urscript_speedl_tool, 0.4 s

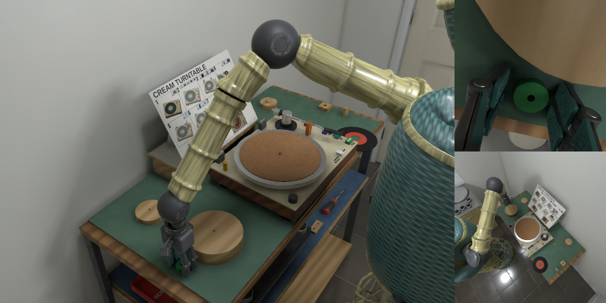R -149 1010 801, 1 100 0, 78 0 -62, 53. Base. Camera 1042, -1 60 80, 100 1 0

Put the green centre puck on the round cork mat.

speedl(in_tool([0.000, -0.001, -0.003, 0.00, 0.00, 0.00]), a=5)
rq_move(255)
set_base([0.000, 0.000, 0.000])
